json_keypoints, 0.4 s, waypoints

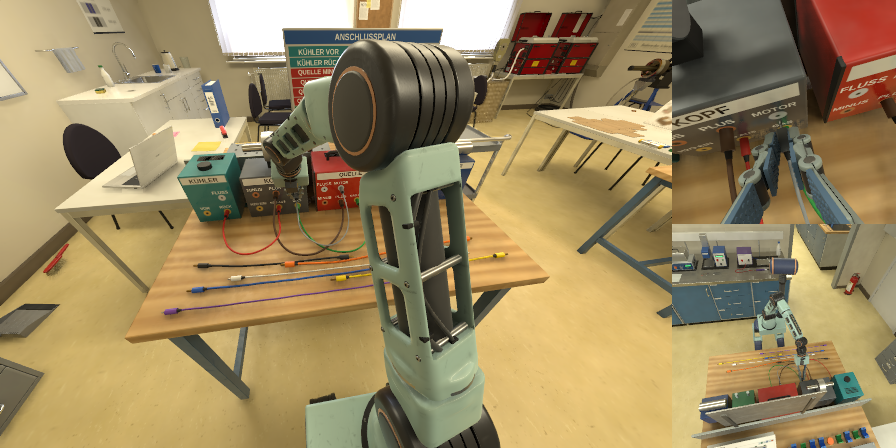R 659 162 122, 57 -1 -82, -1 -100 0, 13. Base. Head -9 41. Camera 3 122 546, 74 -11 -66, -15 -99 0
{"arm": {"points": [590.5, 162.3, 220.4, 659.0, 177.9, 121.7, 658.7, 145.4, 121.8]}, "base": [0.0, 0.0, 0.000], "head": [-0.151, 0.720]}

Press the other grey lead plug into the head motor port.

{"arm": {"points": [605.7, 162.5, 220.3, 674.9, 171.7, 122.2, 674.7, 151.7, 122.3]}, "head": [-0.148, 0.720]}
